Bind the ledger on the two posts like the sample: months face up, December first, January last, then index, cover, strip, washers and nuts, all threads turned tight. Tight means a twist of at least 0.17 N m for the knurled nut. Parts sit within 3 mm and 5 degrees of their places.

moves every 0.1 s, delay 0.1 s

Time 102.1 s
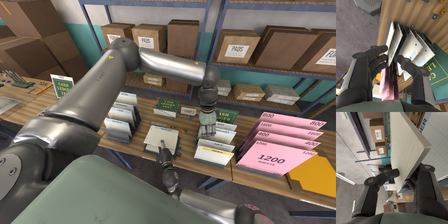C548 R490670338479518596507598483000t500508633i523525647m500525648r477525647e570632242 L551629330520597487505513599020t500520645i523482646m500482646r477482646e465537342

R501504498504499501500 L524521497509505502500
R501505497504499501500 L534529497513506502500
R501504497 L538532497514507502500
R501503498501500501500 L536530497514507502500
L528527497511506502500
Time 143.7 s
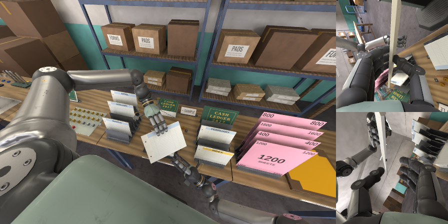C548 R510657303424459550489584553035t500473645i523526646m500526647r477526646e596624235 L490625328544558432476581554000t500509643i523491646m500491646r477491646e401555332

R499498499
R497492502
R494484506500499499500
R490474513
R488467518499500499500
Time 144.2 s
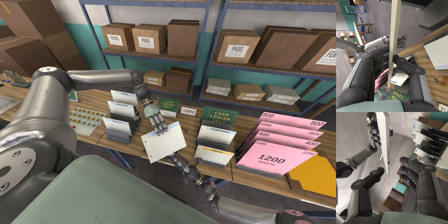C548 R508653305423459549489584553035t500473645i523526646m500526647r477526646e598622238 L490625328544558432476581554000t500509643i523491646m500491646r477491646e401555333

R489468517
R493475511
R497483506
R500491501
hold
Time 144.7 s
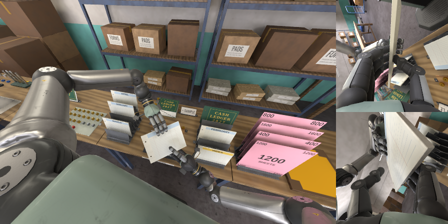C548 R504640312423460550490585552035t500473645i523526646m500526647r477526646e604614246 L490625328544558432476581554000t500509643i523491646m500491646r477491646e401555332

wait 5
R501499498
Lt500484493i500515492r500515492
hold
hold
Rt500513500i500499500m500499500r500499500
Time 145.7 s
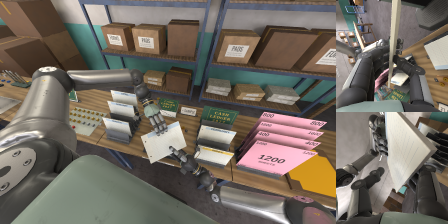C548 R504639312423460550490585552035t500473645i523526646m500526647r477526646e604614246 L490625328544558432476581554000t500509644i523492646m500492646r477491646e401555332

Rt500522494
Rt500524491
Rt500524488
Rt500521489
Rt500518490
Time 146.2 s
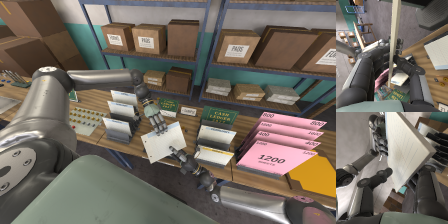C548 R504639312423460550490585552012t500495638i523525646m500525647r477525646e604614246 L490625328544558432476581554000t500509644i523492646m500492646r477492646e401555332

Rt500514492
Rt500512493
Rt500513493i500499500m500498499r500497500
R501499498t500512495i500497500m500496499r500495500
Rt500513491i500494500m500493498r500491499
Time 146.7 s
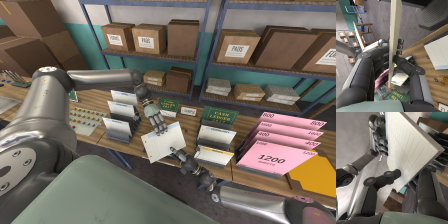C548 R504639312423460550490585552000t500512630i523527647m500527647r477528647e604614246 L490625328544559432476581554000t500509644i523492646m500492646r477492646e401555332

Rt500514487i500489498m500488497r500486497
Rt500509492i500486497m500485496 L501499498t500487494i500512494m500512494r500511495
R501500498 Lt500496498i500504498m500504498r500504498
R501501497 L502501497t500501500i500499500m500499500r500499500
R502503496 L502503495
R502504494 L502503494i500499500m500499500r500499500
